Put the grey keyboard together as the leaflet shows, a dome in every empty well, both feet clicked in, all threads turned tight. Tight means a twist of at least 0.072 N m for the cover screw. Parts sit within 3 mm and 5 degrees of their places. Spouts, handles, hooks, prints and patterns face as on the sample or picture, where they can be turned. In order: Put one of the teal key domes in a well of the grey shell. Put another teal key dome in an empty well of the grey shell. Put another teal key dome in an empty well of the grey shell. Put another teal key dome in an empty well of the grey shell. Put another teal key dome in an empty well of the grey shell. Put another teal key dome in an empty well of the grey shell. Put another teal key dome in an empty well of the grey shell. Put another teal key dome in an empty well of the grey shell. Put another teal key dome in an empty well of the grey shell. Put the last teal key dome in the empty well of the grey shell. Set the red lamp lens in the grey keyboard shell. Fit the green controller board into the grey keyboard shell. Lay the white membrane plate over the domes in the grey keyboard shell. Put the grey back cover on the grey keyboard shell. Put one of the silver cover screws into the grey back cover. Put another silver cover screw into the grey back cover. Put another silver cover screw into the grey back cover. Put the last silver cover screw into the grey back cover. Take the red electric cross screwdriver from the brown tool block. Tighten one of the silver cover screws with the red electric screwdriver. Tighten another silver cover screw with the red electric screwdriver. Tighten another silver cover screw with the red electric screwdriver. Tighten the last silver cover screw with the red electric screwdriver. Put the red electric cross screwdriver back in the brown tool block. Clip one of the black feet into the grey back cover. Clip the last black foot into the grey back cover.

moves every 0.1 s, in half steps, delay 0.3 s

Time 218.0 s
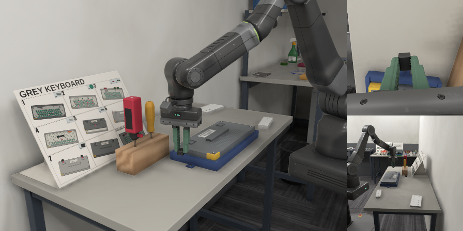C516 R506594472500600499408500540017e580480483

R523502594502514500500
R519504578502512500500
R515506558500508500500
R510510530
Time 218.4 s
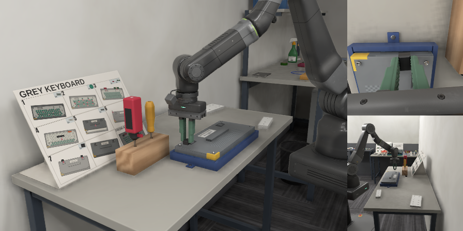C516 R511595493500600499414500551017e582476493

R504508510
R502506500
R502506500
hold
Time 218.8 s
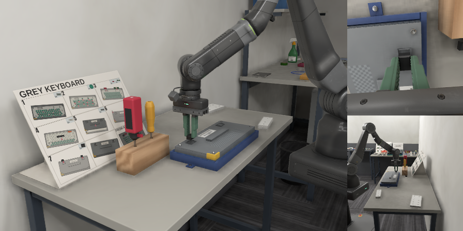C516 R514596506500600499417500556017e582475498

hold
hold
hold
R502502500500502500500
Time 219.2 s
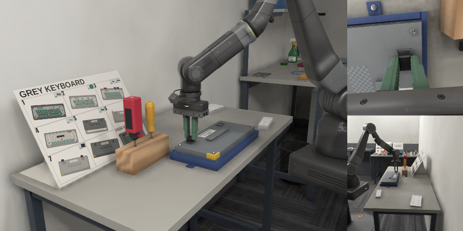C516 R514598506500600500417500556017e581476498

R502506498
R502506498
R502504500
R502506500
R502510500
R502514500
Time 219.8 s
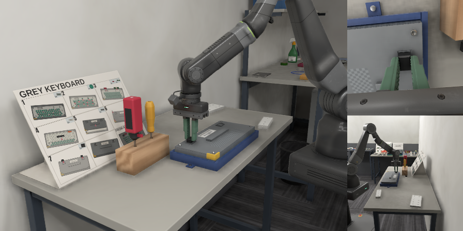C516 R514599506500600500418500557017e581476498

R502518500500500498500
hold
hold
R502522500
